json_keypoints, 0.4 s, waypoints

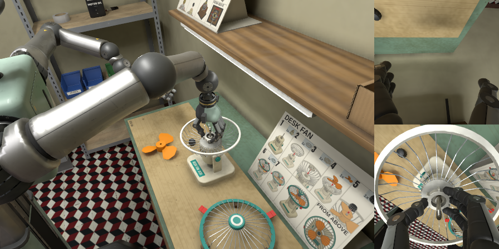R 619 5 202, 0 1 -100, 73 -68 -1, 39, tips 0 -25 144, 23 22 145, 0 32 147, -23 18 145. L 572 376 255, 76 11 -64, -3 99 13, 126, tips 0 92 134, 23 -91 135, 0 -90 136, -23 -90 136. Base. Camera 310 -695 850, 24 75 -61, 92 -37 -10
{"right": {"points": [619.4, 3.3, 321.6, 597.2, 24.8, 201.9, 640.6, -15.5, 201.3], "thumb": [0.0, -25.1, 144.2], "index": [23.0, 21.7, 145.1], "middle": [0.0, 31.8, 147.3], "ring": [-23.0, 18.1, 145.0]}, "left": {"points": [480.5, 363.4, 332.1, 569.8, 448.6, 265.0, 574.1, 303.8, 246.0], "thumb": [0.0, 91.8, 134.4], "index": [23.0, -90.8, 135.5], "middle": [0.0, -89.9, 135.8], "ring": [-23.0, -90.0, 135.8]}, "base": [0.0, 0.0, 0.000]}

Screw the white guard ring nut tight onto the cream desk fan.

{"right": {"points": [619.6, 3.8, 316.8, 603.0, 20.1, 197.0, 635.0, -9.7, 196.5], "thumb": [0.0, -9.7, 139.2], "index": [23.0, 12.3, 142.2], "middle": [0.0, 8.3, 140.3], "ring": [-23.0, 24.0, 146.6]}, "left": {"points": [480.6, 363.9, 331.8, 569.9, 449.0, 264.7, 574.2, 304.2, 245.8], "thumb": [0.0, 92.2, 134.2], "index": [23.0, -90.6, 135.3], "middle": [0.0, -90.2, 135.6], "ring": [-23.0, -90.9, 135.1]}}
